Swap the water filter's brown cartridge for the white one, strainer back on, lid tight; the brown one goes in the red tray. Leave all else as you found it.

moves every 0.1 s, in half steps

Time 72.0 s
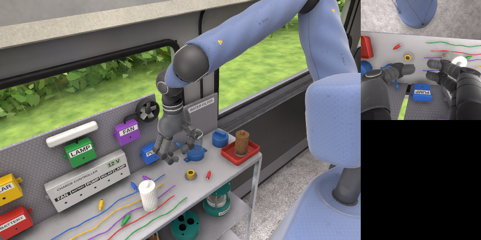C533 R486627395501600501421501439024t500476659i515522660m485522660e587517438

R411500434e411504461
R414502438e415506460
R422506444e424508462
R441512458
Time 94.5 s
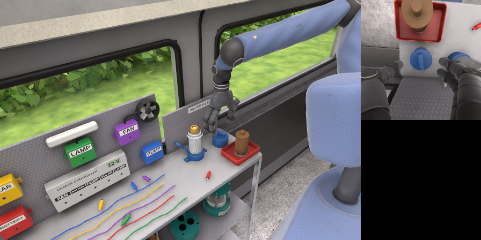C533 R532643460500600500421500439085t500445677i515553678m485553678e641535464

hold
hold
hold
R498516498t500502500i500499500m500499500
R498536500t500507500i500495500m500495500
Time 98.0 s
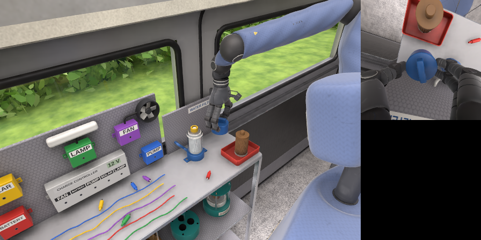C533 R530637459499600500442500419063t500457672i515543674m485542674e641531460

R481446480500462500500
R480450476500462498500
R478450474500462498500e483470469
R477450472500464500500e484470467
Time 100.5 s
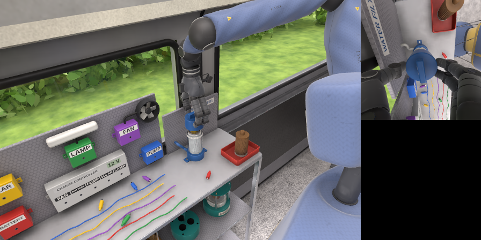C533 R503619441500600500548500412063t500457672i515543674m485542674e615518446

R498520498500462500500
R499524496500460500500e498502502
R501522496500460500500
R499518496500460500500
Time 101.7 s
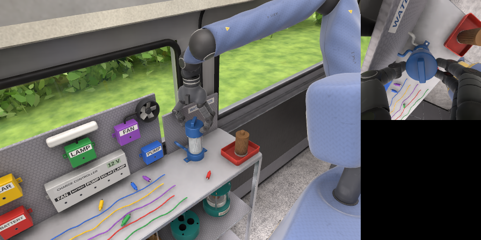C533 R502628441500600500591500459063t500457672i515543674m485542673e613521450

R500504498500576500500e497518521
R500504498500596500500
R500504498502600500500
R502504498500602498500e493520524
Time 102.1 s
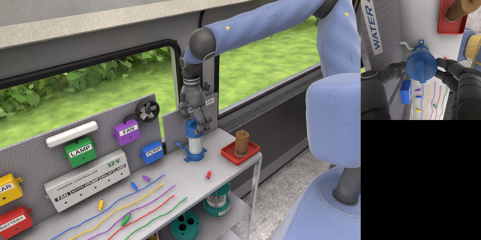C533 R502628441499600500549500413063t500457672i515543673m485542673e613524455

R502504498500602498500
R502504498500602500500
R502504498500600500500e497522523
R501502496500600498500
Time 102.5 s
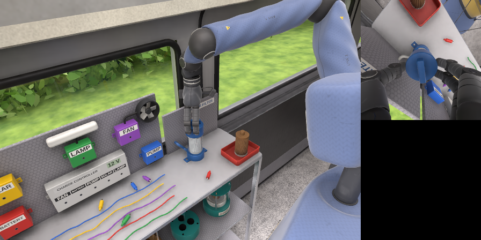C533 R502628441499600500479500402063t500457672i515543674m485542673e612528459

R501502496500600498500
R501502496500600500500e497520521
R501502496500600500500
R501502494500600498500e496516517
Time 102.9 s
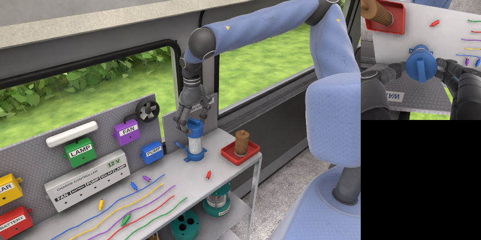C533 R503628441499600500420499441063t500456672i515543673m485542673e612531463

R501502496500598498500
R501500494500596500500
R501500494500594500500e500510508
R501500494500594498500e503486487
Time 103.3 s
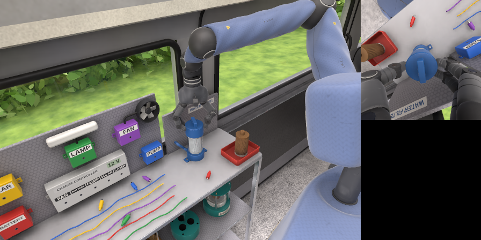C533 R503628441499600500400499506063t500457672i515543673m485542673e611534465

R501500494502596498500e500490490
R501500494502586500500
R499500494500552500500
hold
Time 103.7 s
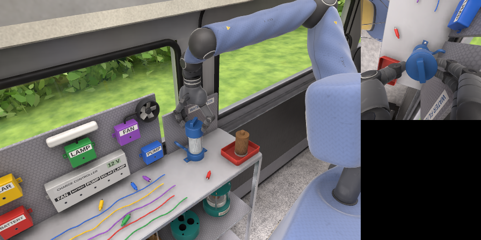C533 R503628441500600500418499557063t500457672i515543673m485542673e611533465

hold
Rt500524493i500481496m500482497
Rt500511498i500491499m500492499
Rt500500501i500500501m500500501
Rt500498503i500502503m500501503
Rt500498503i500503504m500503504
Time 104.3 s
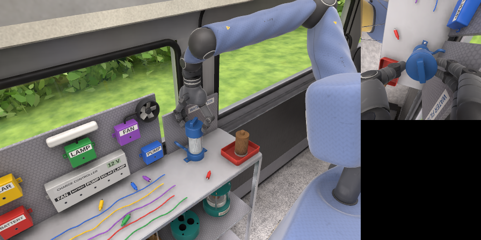C533 R503628441500600500419500558068t500454674i515545676m485545675e611533465

Rt500497502i500503503m500503503
Rt500498501m500502502
hold
Rt500498501m500501501
Ri500501500m500501500
Rm500501500
Rt500499500m500501500
hold
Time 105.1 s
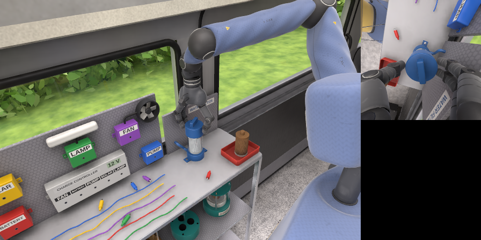C533 R503628441500600500419500559076t500450677i515548678m485548678e611534465

R500498498500472500500e505494495
R500496498500432500500
R499496496500406500500e505486487
R499498496500400500500
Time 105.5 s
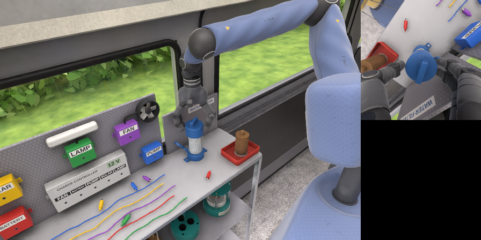C533 R503628441500600500401500512076t500449677i515548678m485548678e611531462

R499498496500400500500e505486485
R500496498500400500500
R500496498500400500500e506484482
R499496496500400500500
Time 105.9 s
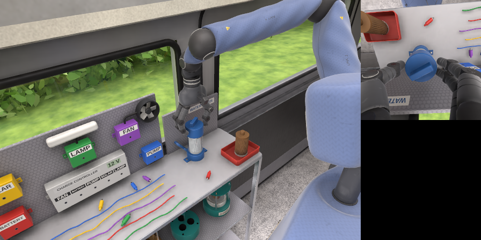C533 R503628441500600500418500442076t500449677i515548678m485548678e612528459

R499496496500400500500e506484482
R500496498500400500500
R500498498500400500500e506484482
R498498498500400500500
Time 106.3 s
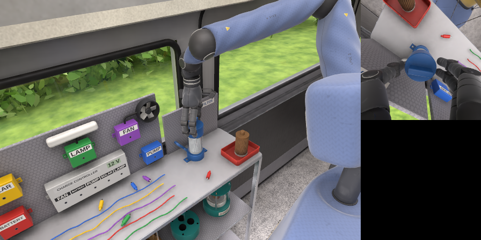C533 R503628441500600500478500402076t500449677i515548678m485548678e613524454

R499496496500400500500e505482478
R499496496500400500500
R500496498500400502500e507482478
R500496498500400502500
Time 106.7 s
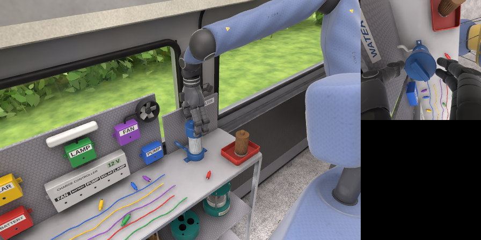C533 R503628441500600500550500413076t500449677i515548678m485548678e614520449

R500496498500400500500e505482476
R500496498500400500500
R499498496500400500500e502482475
R500496498500400500500
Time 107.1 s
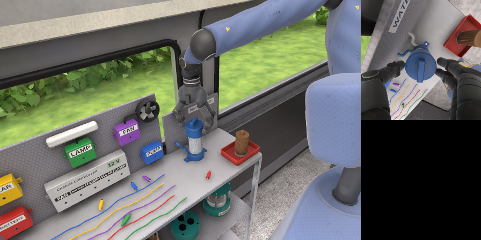C533 R503627441500600500595500469076t500449677i515548678m485548678e614516443

R500496498500400500500e502482473
R500496498500400500500
R499496496500400502500e504484472
R499498496500400500500
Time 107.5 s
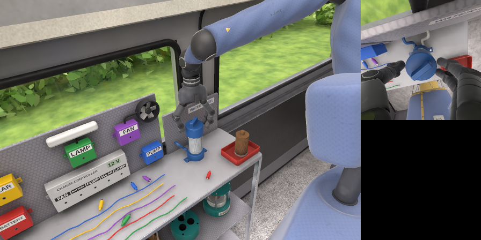C533 R502627441500600500591500541076t500449677i515548678m485548678e614512437

R502496498500400500500e501482469
R500496498500400500500
R500496498498400500500e501484469
R499498496498400500500
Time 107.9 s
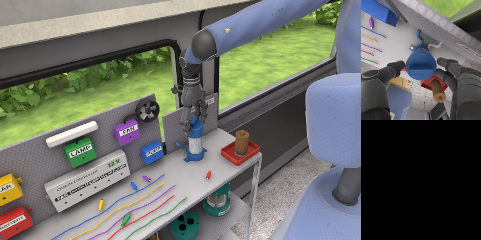C533 R503627441500600500540500592076t500449677i515548678m485548678e614508429

R500496498500400502500
R500496498500398502500e498482464
R501496496500404500500
R499496496500438500500
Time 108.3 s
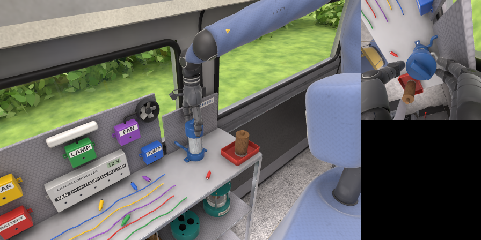C533 R503627440500600500471500596076t500449677i515548678m485548678e613504421

R500498498
hold
hold
Rt500504498i500496497m500496497
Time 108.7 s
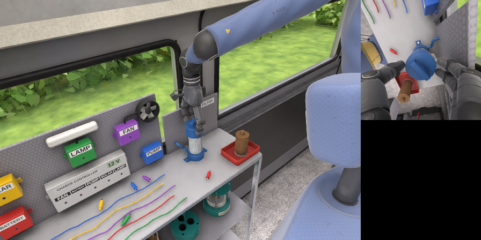C533 R503627441500600500467500594076t500450676i515548678m485548678e613504421

Rt500505496i500495496m500495495
Rt500506494i500494492m500494492
Rt500501499i500495492m500497495
Rt500506501i500497501m500496501
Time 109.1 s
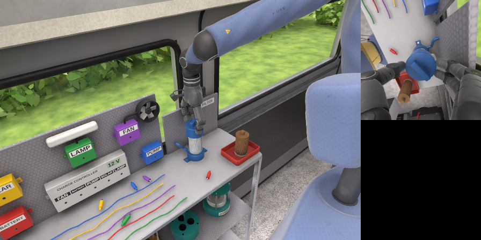C533 R503627441500600500467500595068t500452673i515543670m485544671e613504421

Rt500517499i500490503m500489502
Rt500528494i500483501m500482499
Rt500529493i500480498m500479497
R500500498500506500500t500528491i500480496m500479495e499506513
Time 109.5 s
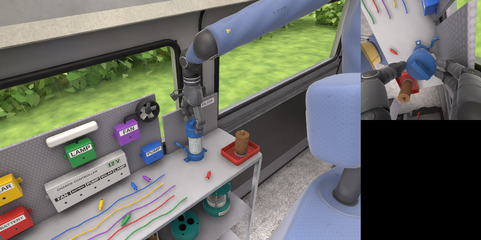C533 R503626441499600500468500595065t500455674i515542674m485543674e613504421

R500500498500540498500e505532569
R499502496500576498500e507564628
R500502498498594500500t500527492e502580643
R500500498500600500500e497564603
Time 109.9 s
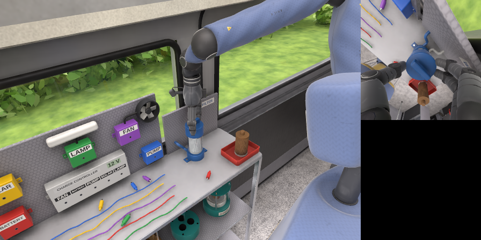C533 R503627441499600501521500598064t500455674i515542673m485542674e615514440

R499500496500600498500
R499500496498600498500
R499500496498600498500e497522531
R501500496500600500500
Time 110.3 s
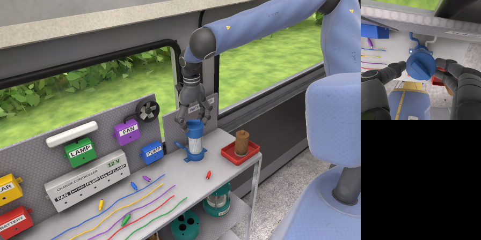C533 R502627441500600500581500559064t500455674i515542673m485542674e614520450

R501500496500600500500
R501500496498600500500e498524529
R501500496498598500500e498514517
R499500496500596500500e498508509
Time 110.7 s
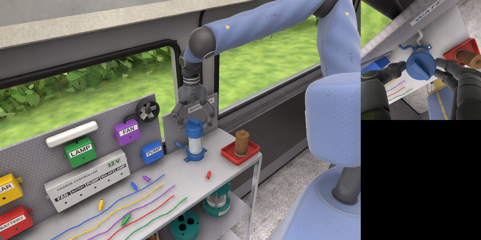C533 R503627441500600500600500491065t500455674i515542673m485542674e613523453

R499500496500592500500
R501500496500594500500e499518521
R499502496500596500500
R499502494500598500500e498520525
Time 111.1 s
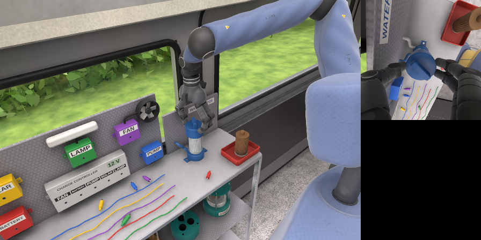C533 R503627441500600500570500429064t500455673i515542673m485542674e612526456

R499502494500598500500
R499502494500600500500e499522523
R499502496500600500500
R499502494500598500500
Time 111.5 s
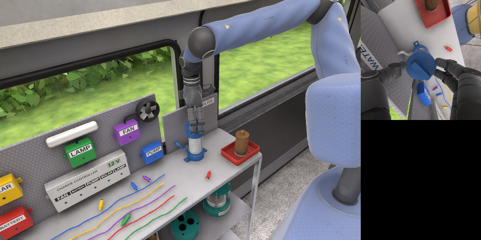C533 R503627441500600500505500400064t500455674i515542673m485542674e612529460

R499502494502598500500e497518521
R499502496502598500500
R499502494500596500500e496518517
R499502496500594500500
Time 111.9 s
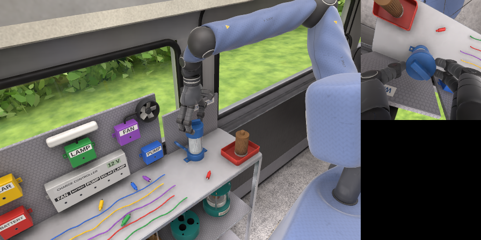C533 R503627441500600500439500421064t500455673i515542673m485542674e611533464

R499502496502592500500e503494493
R497502497502590500500e504486489
R499502496502592500500
R499502496500594500500e497516515
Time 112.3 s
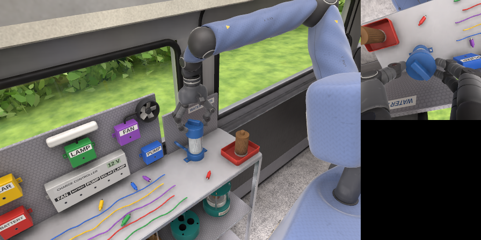C533 R503627441500600500403500476064t500455673i515542673m485542674e611532464

R499502496500596500500
R499502496500596500500e500500500
R499502496500594498500e502486489
R499502496500574498500
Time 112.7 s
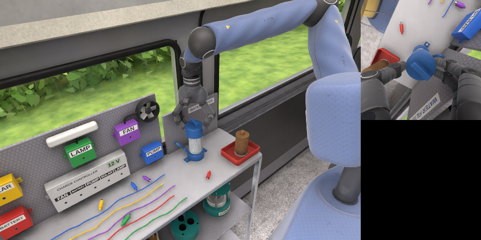C533 R503627441500600500410500543064t500455673i515542673m485542674e611532463

R500502498500538500500
R500502498500512500500
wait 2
Rt500516497i500490499m500489499
Rt500502500i500499500m500499500
Rt500499502i500501502m500501502
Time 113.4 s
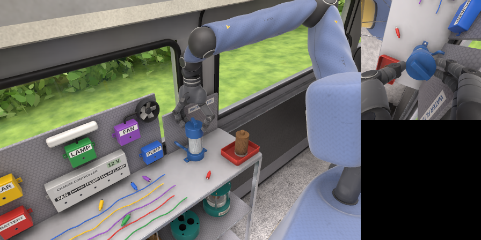C533 R503627441499600500415499552066t500454674i515542673m485543674e611533464

R499502496t500498503i500502505m500502504
Rt500497502i500503504m500503504
hold
Ri500502501m500502501
Ri500502500
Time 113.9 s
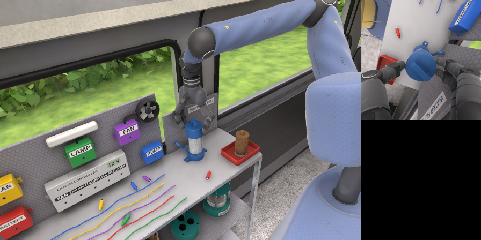C533 R503628441500600500414500552074t500450676i515547678m485547678e611533464

Ri500502500m500502500
Ri500502500
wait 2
R500498498500482500500e503496493
R500498498500444500500
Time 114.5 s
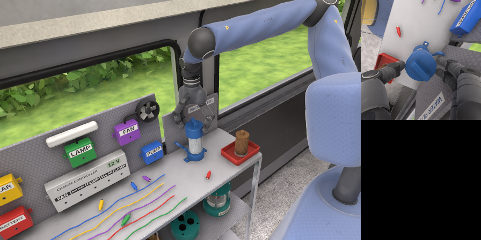C533 R503628441500600500410500543076t500450676i515548678m485549678e611532463

R499496496500414500500
R499496496500402500500e505486487
R500498498500400500500
R502498498500400500500e506484482
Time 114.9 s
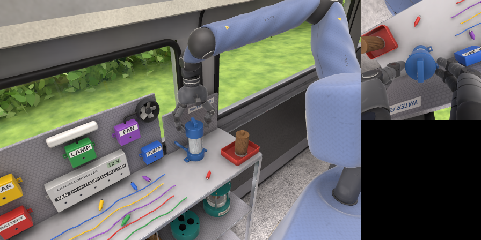C533 R503628441500600500404500473076t500450676i515548678m485549678e612529460

R502498498500402500500
R499498496500402502500e506484482
R499498496500402502500
R499496496500400500500e504484483
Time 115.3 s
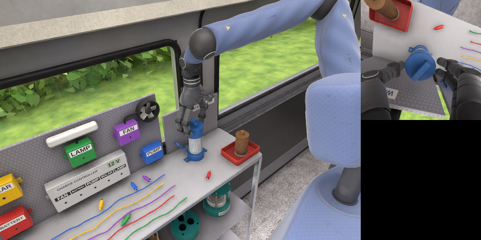C533 R503628440500600500446500416076t500450676i515548678m485549678e613525456

R500498498500400500500
R500498498500402500500e503482479
R500498498500402500500
R499496496500402502500e505482478
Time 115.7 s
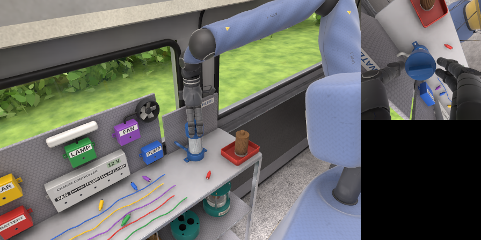C533 R503628441500600500515500401076t500450676i515548678m485549678e613522451

R500498498500402502500
R502498498500402500500
R500496498500402500500e502484475
R500496498500402500500
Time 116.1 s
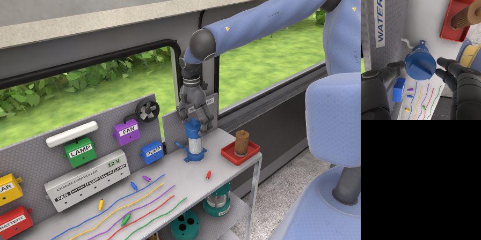C533 R503628441500600500577500436076t500450676i515548678m485549678e614518446

R499496496500400502500e504482472
R499498496500400502500
R500498498500402500500
R500498498500402500500e500482473
